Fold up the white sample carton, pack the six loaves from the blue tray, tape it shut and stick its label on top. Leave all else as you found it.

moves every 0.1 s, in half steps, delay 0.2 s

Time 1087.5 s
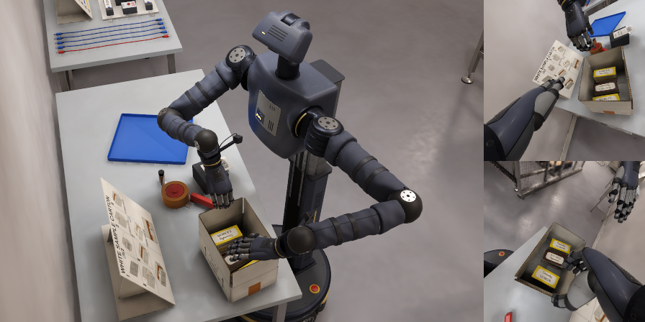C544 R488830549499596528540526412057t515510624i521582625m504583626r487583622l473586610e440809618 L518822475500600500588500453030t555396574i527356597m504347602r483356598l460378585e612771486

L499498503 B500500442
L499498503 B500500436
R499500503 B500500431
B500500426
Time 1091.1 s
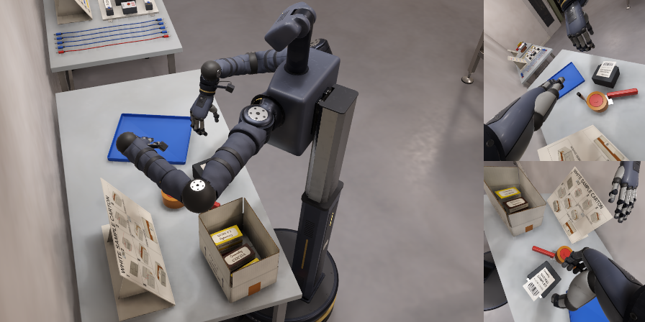C544 R475830630524596514441526424057t515510624i521582625m504583626r487583622l473586610e515809705 L424822570500600500500500400030t555396574i527356597m504347602r483356598l460378585e478771491

R504500499 B465497577
L502498499 B464497580
B464497581
B463497582
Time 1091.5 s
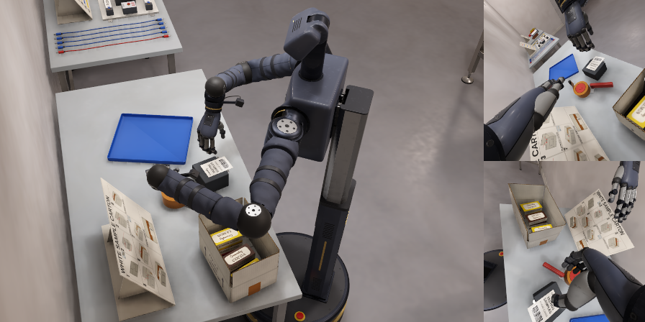C544 R485830606521596519458526413057t515510624i521582625m504583626r487583622l473586610e507809687 L447822536500600500521500402030t555396574i527356597m504347602r483356598l460378585e517771471

B462497583
B463497582
B464497581
L501500502 B465497579
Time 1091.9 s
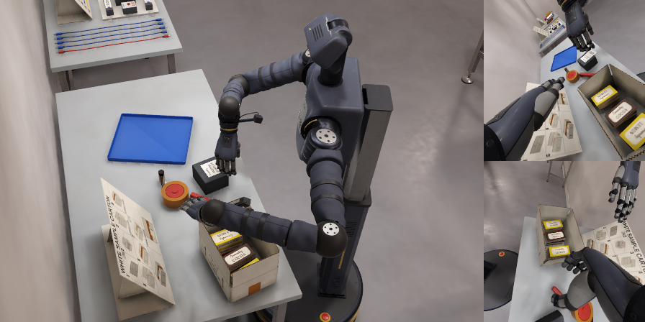C544 R501830581516596523481526405057t515510624i521582625m504583626r487583622l473586610e503809666 L482822504500600501545500410030t555396574i527356597m504347602r483356598l460378585e565771458

B466497575
B468497570
B471497564
B474498558
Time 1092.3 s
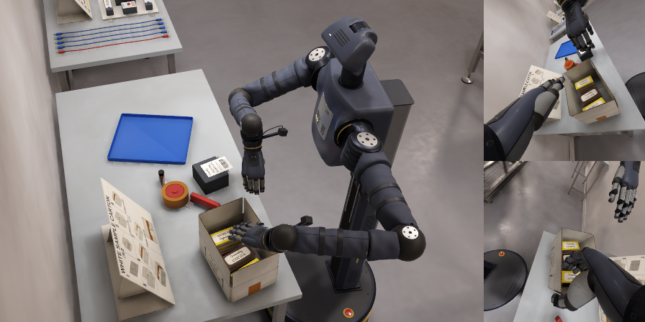C544 R523830561510596526504526404057t515510624i521582625m504583626r487583622l473586610e504809644 L522822482500600501564500424030t555396574i527356597m504347602r483356598l460378585e614771457

R497500503 L497500503 B476498551
B479498545
B483498538
L496500501 B487499529
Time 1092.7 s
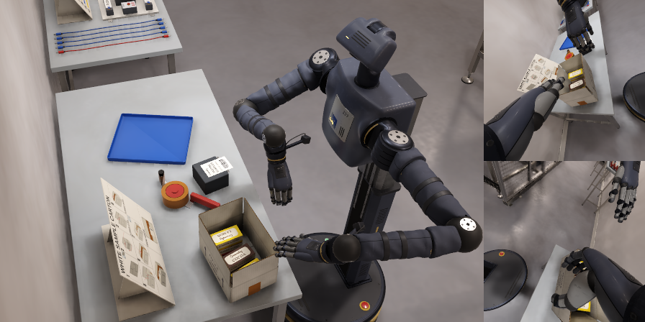C544 R540830552505596527519526405057t515510624i521582625m504583626r487583622l473586610e508809629 L552822473500600501576501435030t555396574i527356597m504347602r483356598l460378585e650771465

B491499521
B495499513
R494500502 L494500502
hold
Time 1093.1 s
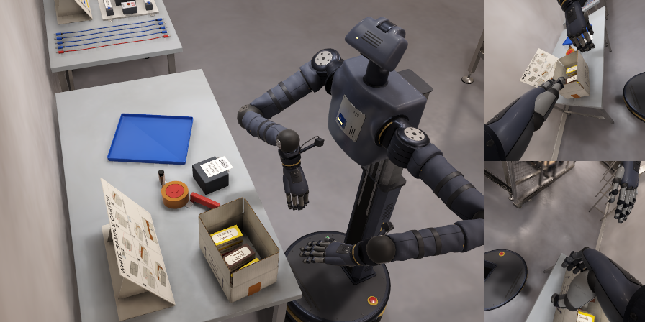C544 R552830547502596528529526408057t515510624i521582625m504583626r487583622l473586610e512809621 L572822470500600500582501443030t555396574i527356597m504347602r483356598l460378585e667771471

hold
R500500500
hold
hold
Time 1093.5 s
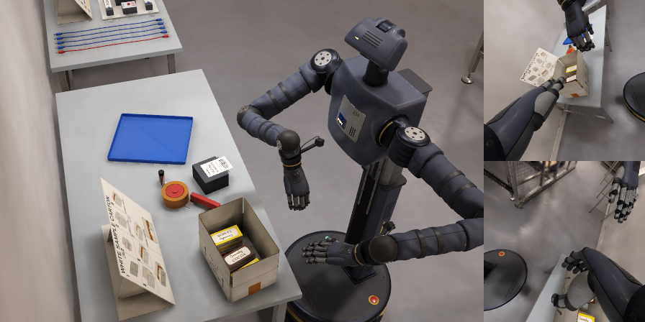C544 R552830547502596528530526408057t515510624i521582625m504583626r487583622l473586610e512809621 L573822470500600500583500444030t555396574i527356597m504347602r483356598l460378585e669771471

hold
hold
R500502500 L500502500 B500500500
R500514500e500514500 L500512500e500514500
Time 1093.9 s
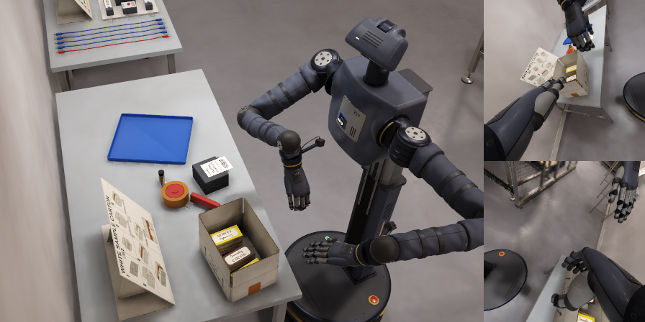C544 R553830547502596528530526408057t515510624i521582625m504583626r487583622l473586610e512809621 L574822470500600500583500444030t555396574i527356597m504347602r483356598l460378585e669771471

R500530500e500530500 L500530500e500530500
R501540502e500540500 L500540500e500542500
R500538500e500540500 L500538500e500540500
R498528501e499530498 L500526500e500530500
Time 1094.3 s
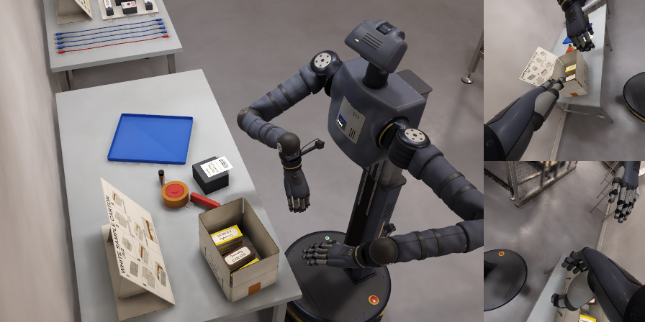C544 R553833547502596528530526408057t515510624i521582625m504583626r487583622l473586610e512812621 L574825470500600500583500445030t555396574i527356597m504347602r483356598l460378585e669774471

L501512502
hold
hold
hold
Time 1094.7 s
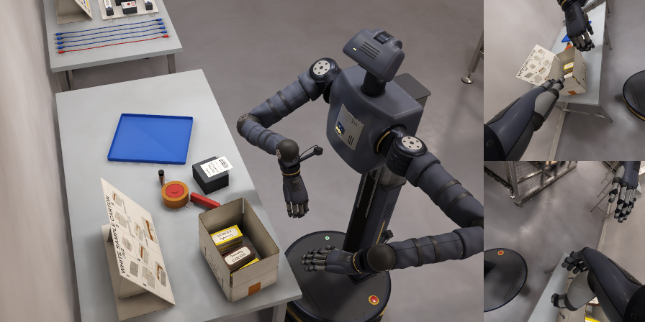C544 R552839547502596528530526408057t515510624i521582625m504583626r487583622l473586610e511819621 L574831470500600500583500444030t555396574i527356597m504347602r483356598l460378585e669780471

hold
R485502501 L490506497501504502500
R466504505498502501500 L482512496501508504500
R436506511497504503500 L470522493503514503500
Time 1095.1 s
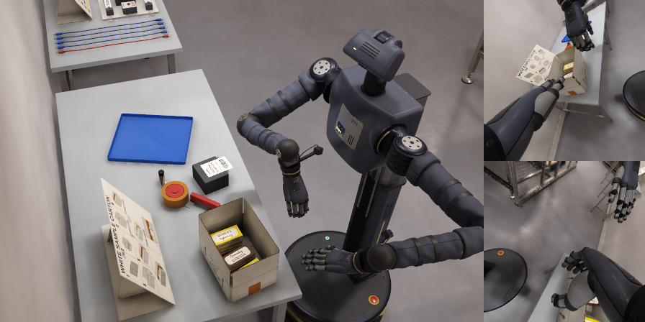C544 R552839547502596528530526408057t515510624i521582625m504583626r487583622l473586610e512818621 L574831470500600500583500444030t555396574i527356597m504347602r483356598l460378585e669780471

R413506517 L459530493504518505500
R398504524497502503500 L451534493504518507500
R394502530497504503500 L449534494504518505500
R397502537 L452534495504516505500
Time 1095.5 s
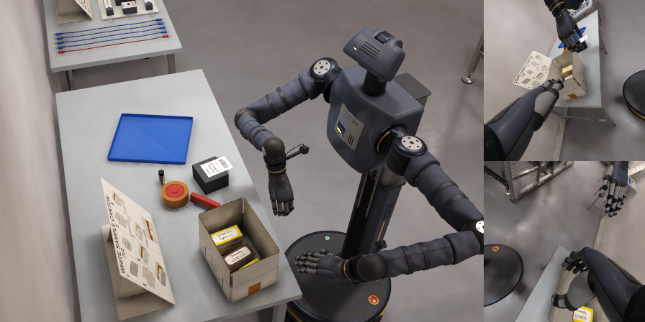C544 R538840549501597526528525407057t515510624i521582625m504583626r487583622l473586610e509818628 L567836469497600503576505436030t555396574i527356597m504347602r483356598l460378585e662779468

R398500543499502503500 L453534497504516505500
R402498548497502503500 L455532498504514505500e439500483
R404500554497504503500 L454530501504514505500
R406500559 L454528501504514505500
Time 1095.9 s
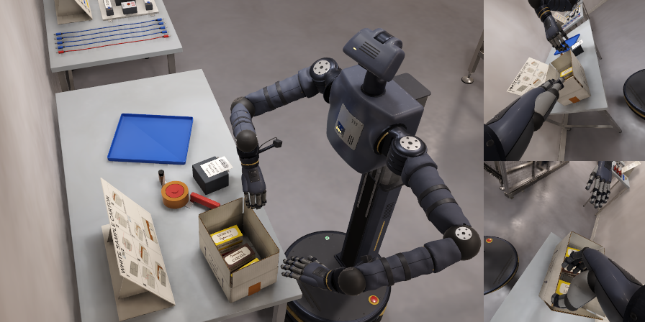C544 R515841557500597524526524406057t515510624i521582625m504583626r487583622l473586610e506815640 L556843468494600507568510427030t555396574i527356597m504347602r483356598l460378585e649780464

R409500563499502503500 L456530502503514503500
R413502568497502503500 L456526500503514503500
R416504571497502503500 L456522502504514505500
R420510576499504503500 L456520502506514504500
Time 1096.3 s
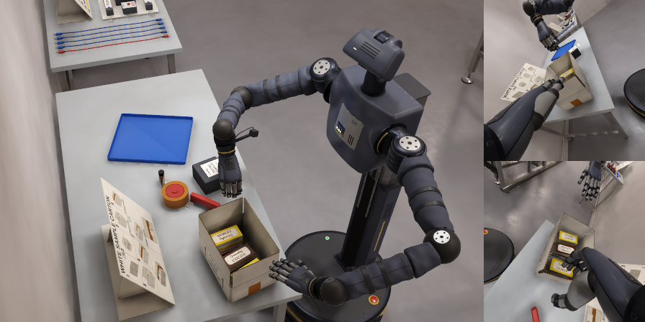C544 R498840568499597523524522406057t515510624i521582625m504583626r487583622l473586610e505812653 L548849468492599511560513421030t555396574i527356597m504347602r483356598l460378585e636781462

R426518576499504503500 L457520504505514502500
R435532571499502504500 L461524503503514503500
R449542560499502503500 L466526501503514503500
R466540543499502503500 L477524500503510503500
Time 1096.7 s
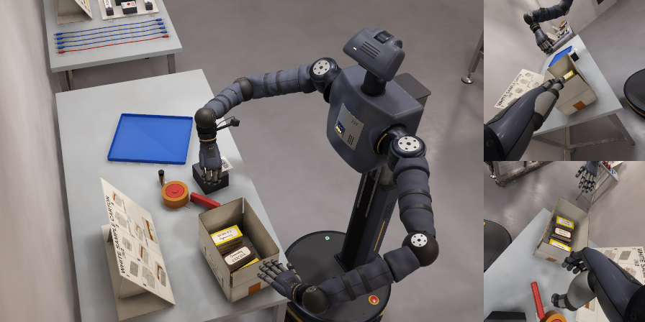C544 R481843584498598521521521405057t515510624i521582625m504583626r487583622l473586610e506811665 L538853469491598516551518416030t555396574i527356597m504347602r483356598l460378585e622785462

R479532526 L485518501503506501500
R491518511 L494510500
hold
hold
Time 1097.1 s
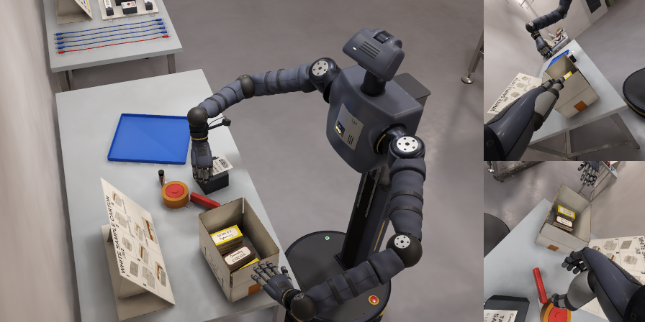C544 R472851594496598520520520404057t515510624i521582625m504583626r487583622l473586610e509812671 L533858469491598519544521413030t555396574i527356597m504347602r483356598l460378585e613790464

L503500501
hold
L500500500
Lt514509503i499502502m500501501
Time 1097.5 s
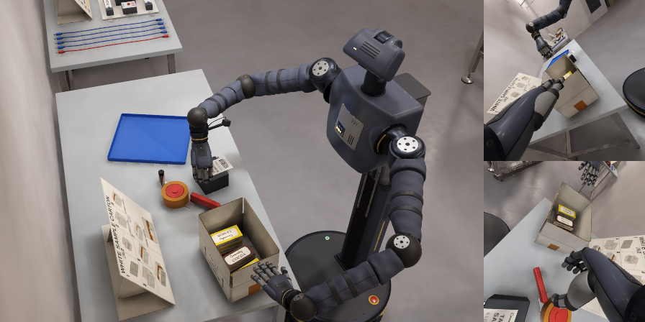C544 R472852594496598520520521404057t515510624i521582625m504583626r487583622l473586610e509812671 L533859469491598519544521413030t555396574i527356597m504347602r483356598l460378585e613790464

Lt530536517i497506506m500506504r501502502l501499500
Lt523570533i496509507m500512505r502504503l503499500
Lt490597539i496509507m500518504r504509506l506498500
Lt444603521i497508505m500516501r504509504l508499499
Lt439575502l506499499
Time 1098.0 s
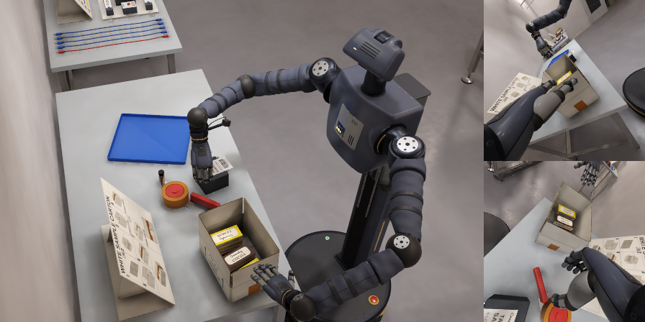C544 R472852594496598520520521404057t515510624i521582625m504583626r487583622l473586610e509812671 L532859469491598519544521413054t582426590i524362602m504353607r483358599l461377585e613790464

Lt456542490r501503501
Lt480517490r500503501
Lt491507494l501498498
hold
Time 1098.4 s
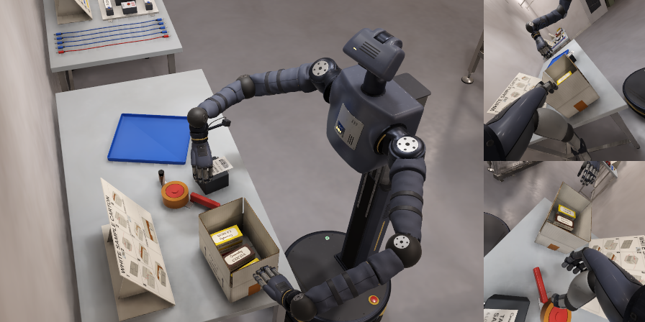C544 R472852594496598520520521404057t515510624i521582625m504583626r487583622l473586610e509812671 L532859469491598519544521413096t529526613i521369607m505369608r487367604l468377586e613790464

Ri500501500 Lt498501499
Rt516506501i501511499m500504500r500501500
Rt543530494i503531494m500516501r500511500l499503499
Rt554554477i505548482m500549493r498532496l496510496
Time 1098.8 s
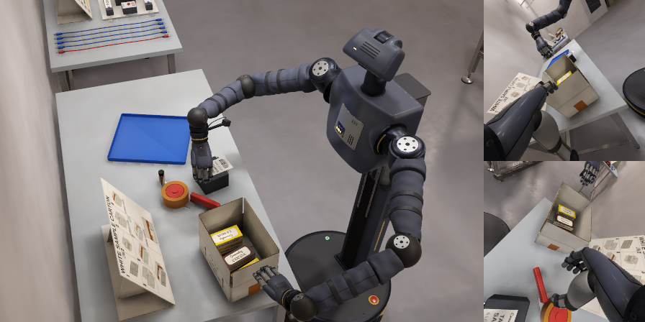C544 R472852594496598520520521404057t515510624i521582625m504583626r487583622l473586610e509812671 L532859469491598519544521413096t516537606i521370607m505369608r487369605l469375584e613790464

Rt538571460i505547475m500556485r496551484l491526487
Rt503568454m500545481r496545481l489532479
Rt485545468r497525485l492524483
Ri501505494m500510491r499510491l496512489
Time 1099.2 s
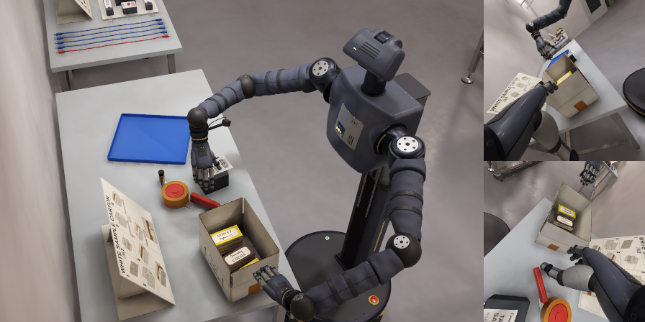C544 R472852594496598520520521404055t572558606i525629611m504627622r485614618l469597605e509812671 L532859469491598519544521413096t515537606i521370607m505369608r487369605l469375583e613790464

Rm500507492r499507493l499504495
Rt496503499l499502497 L501502502
R505510496i500501499 L497512510
R508524493t498500501 L494524519500502500500
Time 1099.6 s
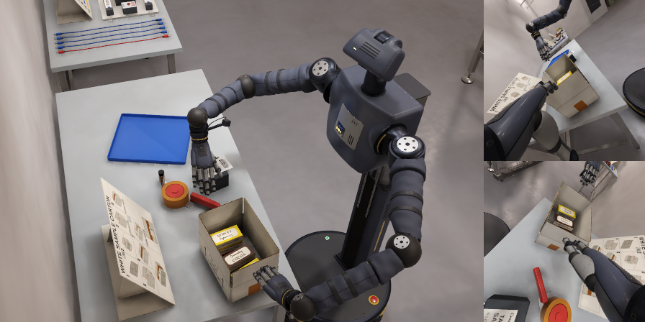C544 R472852594496598520520521404029t558603574i527642598m504650605r483642601l461621588e509812671 L532859469491598519544521413096t515537606i521370607m505369608r487369605l469375583e613790464

R513540487t499500501 L488540532
R516550484 L484548541
R518550479 L484548546
R519538475 L482538546e491534510
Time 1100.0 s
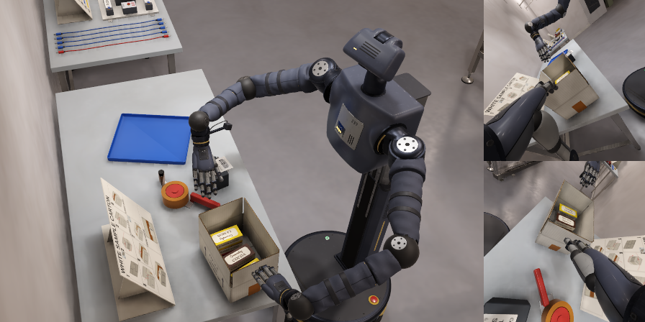C544 R473855593496598520520521404029t555604574i527643597m504653602r482645598l461620589e510814671 L532862472491598519543521412096t515537606i521370607m505369608r487369605l469375583e611792465

R522522465t501500500 L480524547
R524508458 L479510549
R524506454t501500500 L476506548
R524512454m501499501e496506470 L475510551m499499500r501499499
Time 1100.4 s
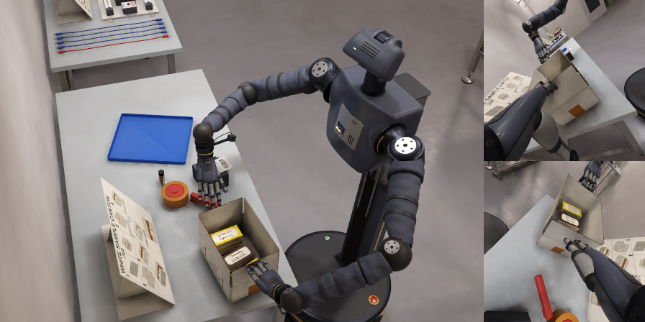C544 R478865587496598521520521404029t556604575i527643597m504653602r482645598l461620589e511818667 L527872483491598519544521412096t515537606i521370607m504370608r487370605l469375583e609798467

R522522454m501500500 L475520551
R521532457500500500500t499500500 L476528546
R519542462m501502498 L481538538m500495498
R517546469m501503498 L485544530m500494498
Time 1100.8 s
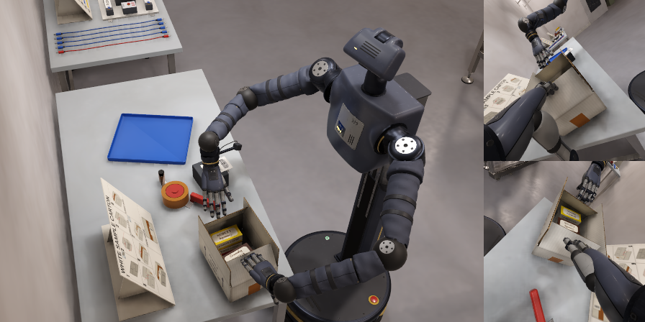C544 R483866577496598520519520404028t557603575i527643597m504650605r482645598l461620588e510820661 L523874493491598519544521413096t515537606i521370607m504374610r488369604l469375583e605800468

R512550475m501503497 L489552525e476524517
R509554484m501503497 L491554518m501497499e477524518
R505548490m501504496 L495546510e484522516
R502536495 L497534503e489516512
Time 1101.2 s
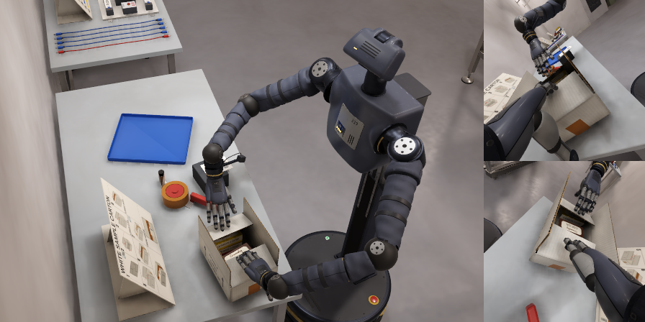C544 R486875571496598519519520404029t556604575i527643597m504652604r482645598l461620588e512824656 L519883499490598519543522413096t515537606i521370607m503368607r488369604l469375583e601806471

R503522497m500502498 L498520501i500501500m501501501
Rm500501499
Lm500502502
Rm499500500 Li500501501
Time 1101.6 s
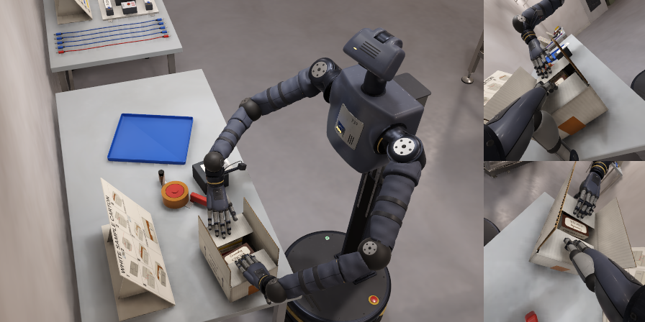C544 R486882569496598519519519404032t556604575i527643597m505657598r482645598l461621588e514827654 L519890501490598520543522413096t515537606i521369606m504367607r488369604l469375583e598809474

Rm500499501r501500500 Lm500502501
R499500504 L501498497m500502501
R495486510m500498502r501500500 L502484495m500503501
R492468520m500497503 L503466490
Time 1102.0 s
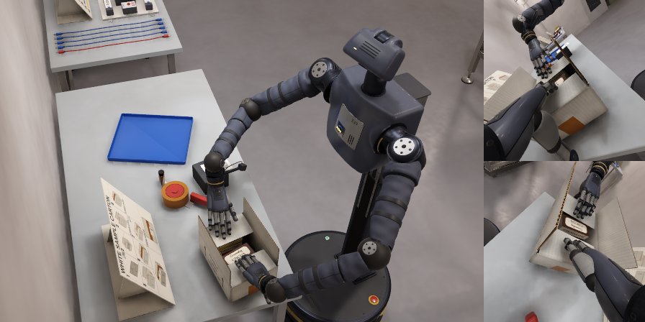C544 R487882569496598519519519404032t556604575i527643597m504657597r482645597l461621588e514827654 L518890501490598519543522413096t515537606i521370607m504368608r488369604l469375583e598810474

R485444530 L506442485
R482426540m499494507 L507424483
R487422542501502502500m500495506 L501420491497500499500e516450478
R496430544497504503500m500498503 L491426505497500497500m500501501e499452485
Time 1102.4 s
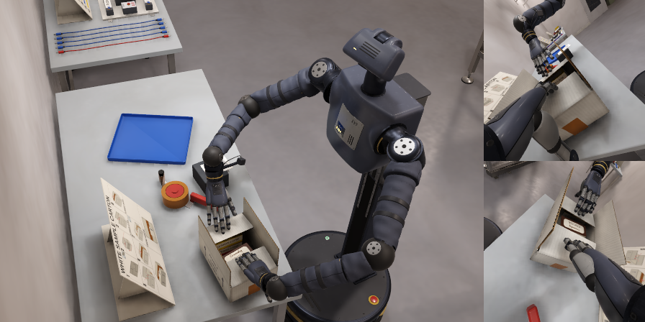C544 R486877571496598519519520404032t556604575i527643597m505657597r483646597l461621588e512824657 L519885500491598519543521412096t515537606i521370607m504369608r488369604l469375583e601806471

R515448545490510508500 L469440532496500493500m500499500e475460500
R534466550486518513500m500501499 L447454556492500490500e442468516
R546480554484520516500 L435462575489502487500m500499499e421466529
R550482553482520517500 L431464576487502487500
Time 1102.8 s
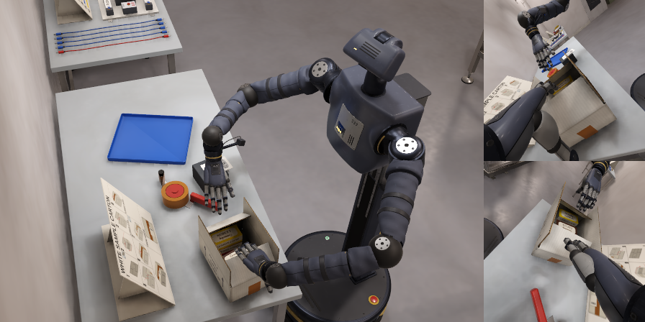C544 R484861581493598516515517403030t556604575i527643597m504653603r483646597l460621588e512819669 L517868500493598517544518412096t515537606i521371607m504371609r488369604l469375583e601796468

R554486547479520518500 L433468576488500489500
R555490536477518518500 L438472567490500491500
R559502505472514524500l500502497 L457486553494500494500
R561516473466508531500 L472498537495500498500
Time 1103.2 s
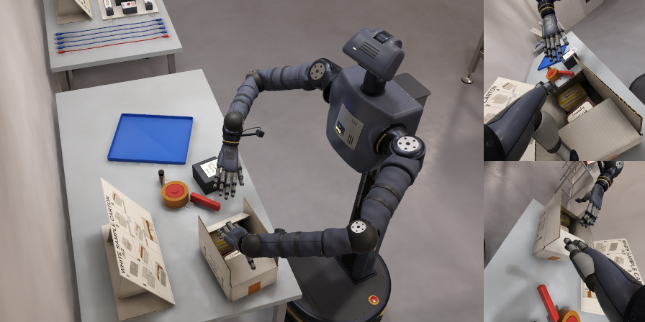C544 R494857592482598505498504400030t556604575i527643597m504653602r483645597l460621588e522817690 L503860516502600508544506411096t515537606i521371607m504370608r488369604l469375583e584790476

R565528448461504534500 L485508524497500499500e479496518
R565532438458502538500r499499500 L491512516e484500514
R562532434458502538500 L493516515
R557532438460500537500 L493518515
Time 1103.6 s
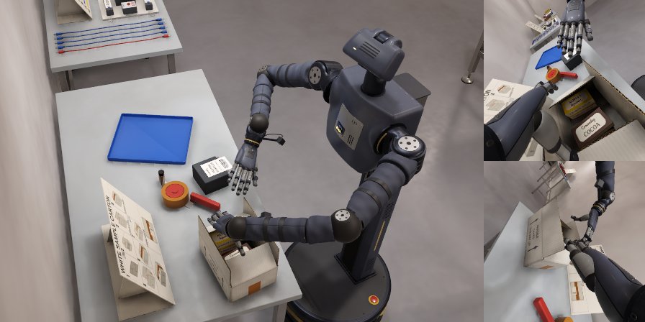C544 R505858589465593487492483402030t556603575i527643597m504653602r483645597l461621588e534822698 L496859524506600504545501410096t515537606i521371607m504370608r488369604l469375583e575788483

R538532443468492530500 L496528512
R518530447478486522500 L498538505
R502528449483482518500 L498548501
R495526449486478515500 L497554499
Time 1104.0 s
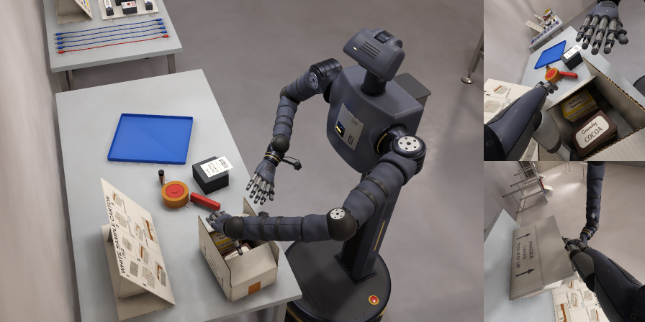C544 R517865573442571459502451413030t556603575i527643597m504653602r482644597l461621588e558842693 L495863528506600504545502410096t515537606i521371607m504370608r488369604l469375583e572791486

R493524449487478513500 L498552501e494528515
R494524451487478511500 L500552500e493528517
R494524451487478511500 L502552499e496532518
R492522452487478513500 L502552499e496532518
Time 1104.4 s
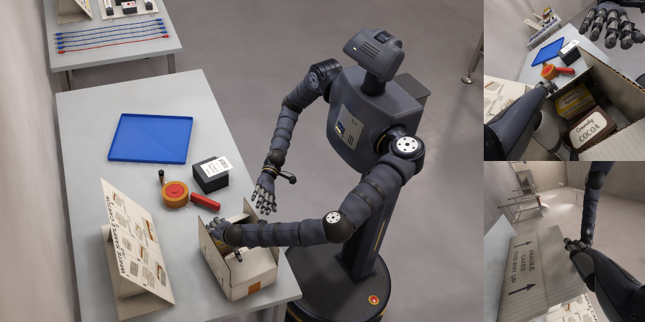C544 R517870562442558443521443420030t556603575i527643597m504653602r482644597l461621588e559847685 L494874528506600505545502410096t515537606i521371607m504370608r488369604l469375583e571797489

R493518460491482510500 L502548499t500499500
R495514472494486506500 L502538499i500499500
R497506486 L503524497m499502502
R499504496498498501500 L503516497m499502503
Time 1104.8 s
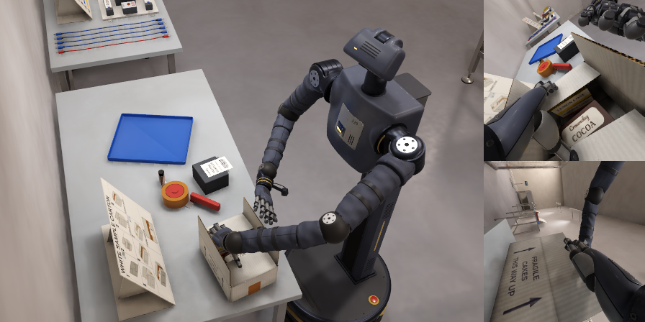C544 R516874552447548430537439430030t556603575i527643597m504653602r482644597l461621588e554850677 L494883528505600505545502410096t515537606i521371607m504368606r488369604l469375583e570803492

R499500498 Li500501500
Li500501500
Lm499504504
hold
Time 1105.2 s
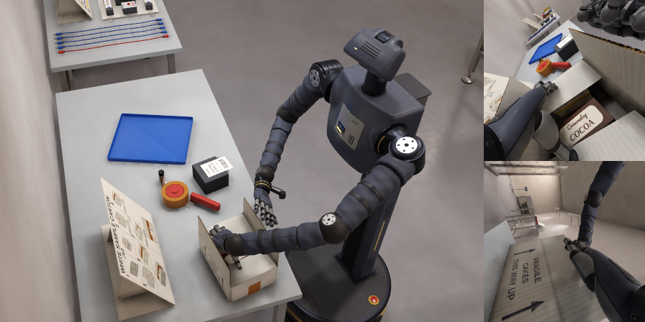C544 R516875550449546427541438432030t556603575i527643597m504653602r482644597l461621588e553851675 L494884528504600505545503411096t515536606i521369607m505368606r488369604l469375583e570805493

R496502499
hold
R496502499 Lm498505503
hold
Lt499500501
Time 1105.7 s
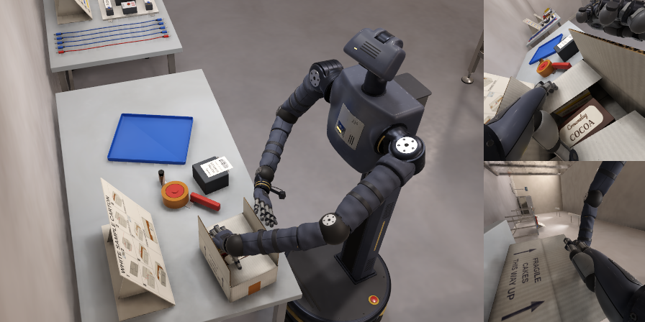C544 R516875550449546428541438432030t556603575i527643597m504653602r482644597l461621588e552851675 L494884528504600506545504411096t515536606i521371607m504368607r488369604l469375583e570805493

R497502499 Lm498505504
R492502496 Lm499506504
R482500491
R470500487 Lm499506504
R458504483
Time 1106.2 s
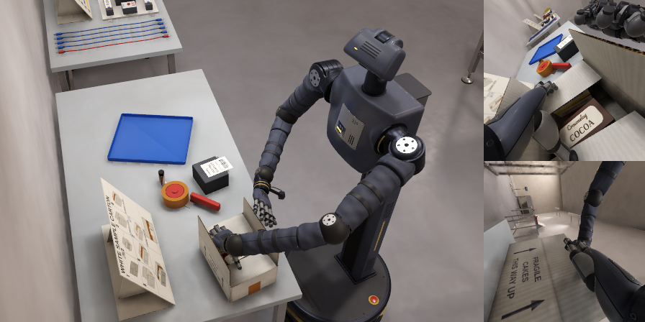C544 R515875549448546428540438432030t556603575i527643597m504653602r482644597l461621587e552851675 L494884528504600506544504410096t515537606i521371607m504368608r488369604l469375583e570805493

R452512484501500497500
R454524488502502493500 Lm499507504
R462536494504504486500
R473548503509504478500i498498503 Lt500499500
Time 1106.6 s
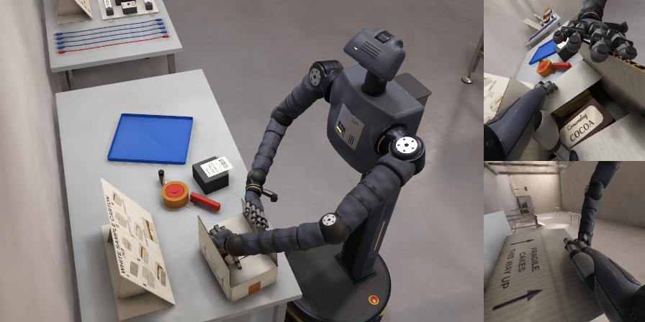C544 R508875547449546427541438433031t556603575i528645594m504653602r482644597l461622587e547850671 L494884528504600506544504410096t515537606i521371607m504368608r488369604l469375583e570805493

R484552510517502469500i497495506l499501498
R495554516524500460500i498496505m502498503
R505548520525500456500i498496505m503498503l500501498 Lt501499501m500508505
R513540519524506454500i499497504m505497504l501501498
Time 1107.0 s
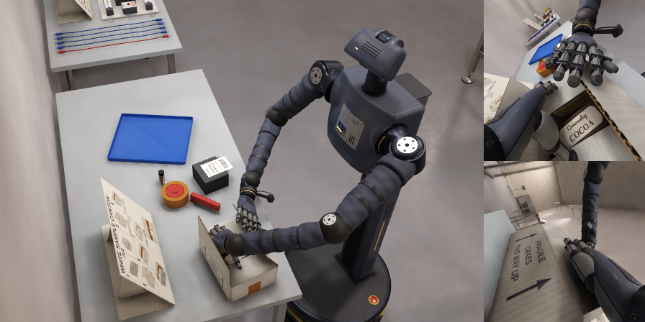C544 R504883546458559431528437428032t556603575i526645595m502656598r482644597l459622586e541847668 L494884528504600506544503410096t515536606i521371607m504369607r488369604l469375583e570805493

R525532517522516454500m505495506l502501498
R534520512519526456500i501498502m503495507r500501500l502501498
R541518509517534458500m502495506l502500498 Lm499508505
R544516506516538459500i501501499m501495506r501499502l503497502
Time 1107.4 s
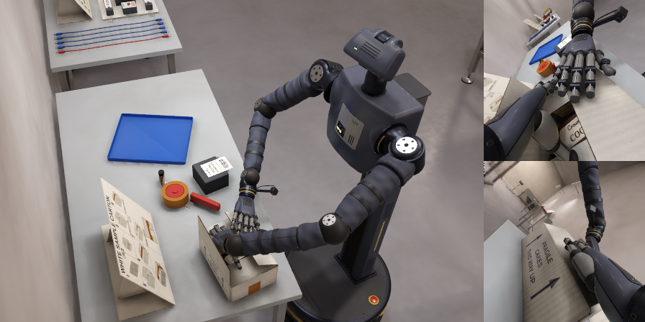C544 R507889549476580445503444417030t556603575i525642599m506655600r482645597l459623585e529839670 L494884528504600506544504410096t515537606i521371607m504369608r488369604l469375583e570805493

R541512503518538460500i501502497m500497504r502499502l502500498
R538506500523538463500l501500497 Lm499509505
R534502495526538464500m498498502r501500500l500502495 Lt500499501
R534500495528538463500r500498502l499501495e515522457
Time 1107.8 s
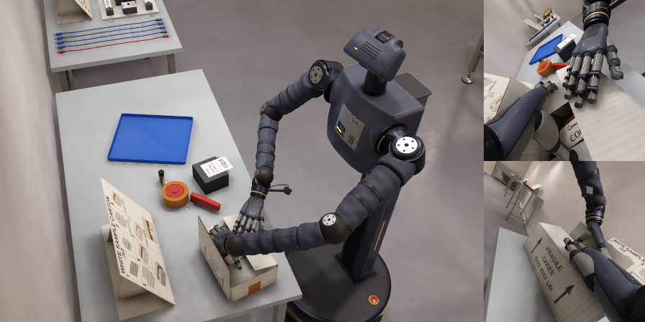C544 R516890551488590459466457416029t556603575i527642598m507653602r483647596l462623586e535844670 L494884528504600506544504410096t515537606i521371607m504369608r488369604l469375583e570805493

R528500497527534468500i500501500m497496504r500497503l499500500
R523502499523526473500m496497503r499497503l499499503
R515506501515516482500m496496504r499497503
Rm496495505r498498502l500498503 Lm499509505
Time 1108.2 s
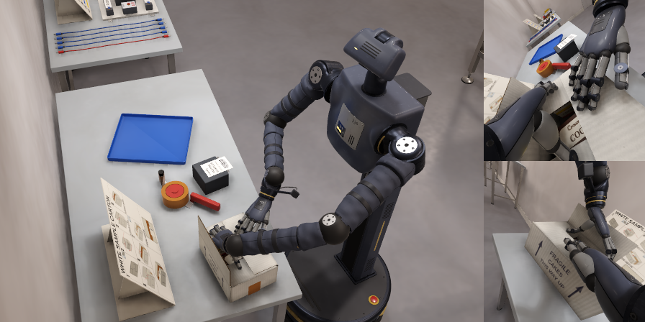C544 R523888550501597475439481423031t556603575i527644596m507654601r484646596l461624582e539848662 L494884528504600506544504410096t515537606i521371607m504369608r488369604l469375583e570805493

R504514507508504493500m495494506r498496504l500500501
Rm495494507r498497503 Lm499510505
Rm495494506r498496504
Rm495494507r498496503
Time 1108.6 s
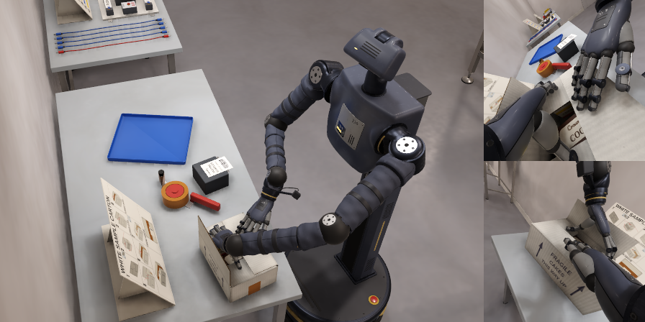C544 R524888549503598479435486425031t556603575i527644597m506655599r483647595l460623585e540849659 L494884528504600506544504410096t515537606i521371607m504369608r488369604l469375583e570805493

Rm495493508r498496503l500501499 L501504496t499499501
R502518506m495493507r498498501 L501488496
Rm495492508r498497501 L498464494
Rm495492509r497499499 L494440494m499504502
Rm495492508r497499499 L491422492498500501500m500497498e503446478
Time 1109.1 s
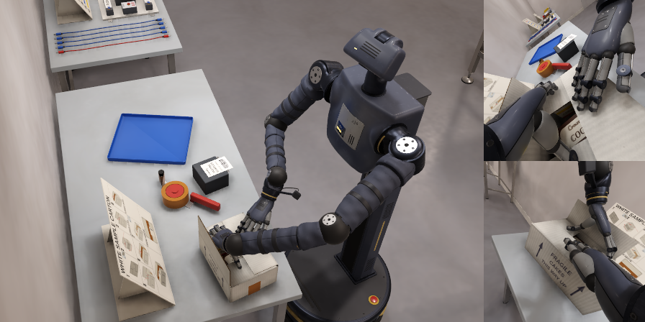C544 R524888549503598479435486425031t556603575i527644597m505655600r483647595l460624585e540850659 L494884528504600506544503410096t515537606i521371607m504373610r488369604l469375583e570804492

R501516508m495492509r498498499 L491416492498500505500t501500500m501493496e508440474
Rm495491510r499497501 L490422489495500510500m501492496
R500516506m495489512r500497503 L486428484493500515500
Rm495490511r500497504 L473442477493500515500
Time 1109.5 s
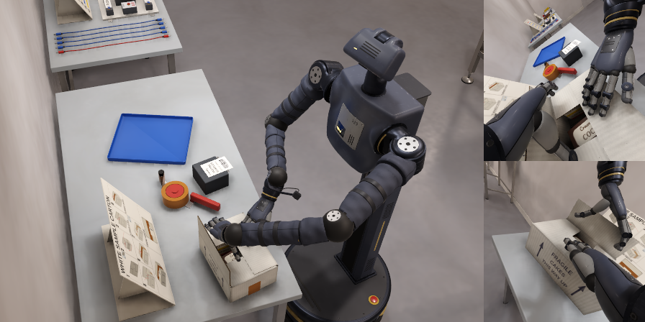C544 R525888549503598478435486425032t556603575i527644597m505656598r481648592l460624584e540849659 L493868527503600504544502410096t514536607i521371607m503375611r488369604l469375583e572794487

Rm495489512r500497505 L452462472492500513500
Rm495489512r501497505 L437482469494500513500
Rm495488513r501497506 L432492468496500512500e466504537
Rm495487513r501496506 L444508473494500508500e465512539
